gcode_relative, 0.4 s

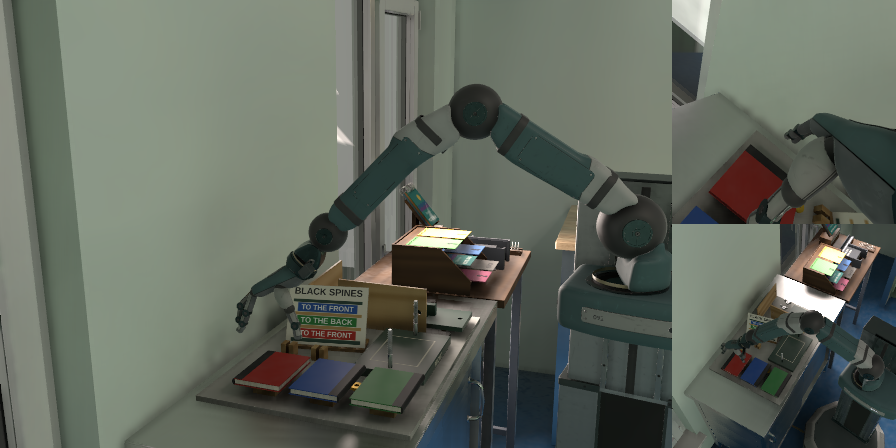R 304 -625 143, 12 0 -99, 19 -98 2, 96, tips 15 -17 121, 21 106 124, 4 111 123. Base. Camera 1376 192 667, -83 -51 -22, -52 86 -2

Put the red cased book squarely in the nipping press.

G91 G1 X-12.2 Y-9.2 Z-32.5 A-0.2 B-0.4 C-1.4 S96.0
